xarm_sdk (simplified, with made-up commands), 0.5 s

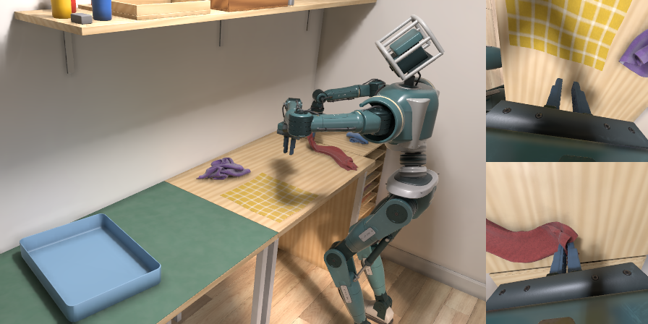R 521 -196 858, 7 0 -100, 99 13 7, 5. L 416 227 925, 0 0 -100, 100 0 0, 19. Base. Camera -512 1896 1723, 52 -75 -41, -80 -59 6
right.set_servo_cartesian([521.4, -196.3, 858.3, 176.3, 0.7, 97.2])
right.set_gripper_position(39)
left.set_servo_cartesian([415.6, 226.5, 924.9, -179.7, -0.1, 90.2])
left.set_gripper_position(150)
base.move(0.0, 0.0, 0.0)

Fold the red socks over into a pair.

right.set_servo_cartesian([405.6, -182.9, 939.4, 163.9, 0.6, 77.9])
right.set_gripper_position(0)
left.set_servo_cartesian([415.3, 226.3, 924.9, -179.8, -0.2, 90.2])
base.move(-0.1, 0.0, 0.0)
